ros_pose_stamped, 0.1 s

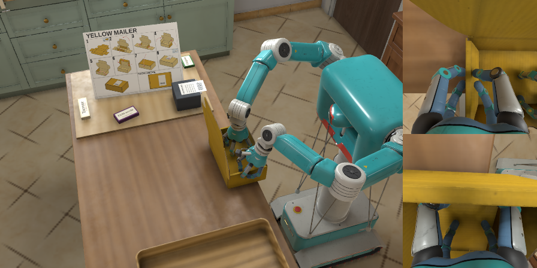R 549 -57 15, 1 0 -100, -74 67 0, 67, tips 0 -39 123, 39 0 123, 0 41 123, -40 0 123. L 580 114 67, 43 -3 -90, 65 -68 33, 20, tips 0 15 121, 17 0 122, 0 -18 122, -19 0 121. Base. Camera 986 1001 1329, -18 -66 -73, -96 28 -2
right_pose: {position: {x: 0.5490, y: -0.0566, z: 0.0155}, orientation: {x: -0.405, y: 0.914, z: -0.001, w: 0.003}}
right_gripper: {position: 0.0673}
right_thumb: {thumb_x: 0.0000, thumb_y: -0.0394, thumb_z: 0.1233}
right_index: {index_x: 0.0389, index_y: 0.0000, index_z: 0.1231}
right_middle: {middle_x: 0.0000, middle_y: 0.0413, middle_z: 0.1233}
right_ring: {ring_x: -0.0400, ring_y: 0.0000, ring_z: 0.1232}
left_pose: {position: {x: 0.5802, y: 0.1136, z: 0.0672}, orientation: {x: 0.897, y: 0.384, z: 0.197, w: 0.100}}
left_gripper: {position: 0.0201}
left_thumb: {thumb_x: 0.0000, thumb_y: 0.0152, thumb_z: 0.1209}
left_index: {index_x: 0.0172, index_y: 0.0000, index_z: 0.1220}
left_middle: {middle_x: 0.0000, middle_y: -0.0183, middle_z: 0.1220}
left_ring: {ring_x: -0.0195, ring_y: 0.0000, ring_z: 0.1211}
base: {forward: 0.0000, left: 0.0000, turn_left: 0.000}

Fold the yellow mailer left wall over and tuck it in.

right_pose: {position: {x: 0.5494, y: -0.0566, z: 0.0050}, orientation: {x: -0.406, y: 0.914, z: -0.008, w: 0.005}}
right_gripper: {position: 0.0755}
right_thumb: {thumb_x: 0.0000, thumb_y: -0.0402, thumb_z: 0.1233}
right_index: {index_x: 0.0427, index_y: 0.0000, index_z: 0.1232}
right_middle: {middle_x: 0.0000, middle_y: 0.0491, middle_z: 0.1253}
right_ring: {ring_x: -0.0404, ring_y: 0.0000, ring_z: 0.1233}
left_pose: {position: {x: 0.5810, y: 0.1103, z: 0.0633}, orientation: {x: 0.900, y: 0.380, z: 0.194, w: 0.093}}
left_gripper: {position: 0.0560}
left_thumb: {thumb_x: 0.0000, thumb_y: 0.0351, thumb_z: 0.1231}
left_index: {index_x: 0.0361, index_y: 0.0000, index_z: 0.1230}
left_middle: {middle_x: 0.0000, middle_y: -0.0362, middle_z: 0.1230}
left_ring: {ring_x: -0.0359, ring_y: 0.0000, ring_z: 0.1231}
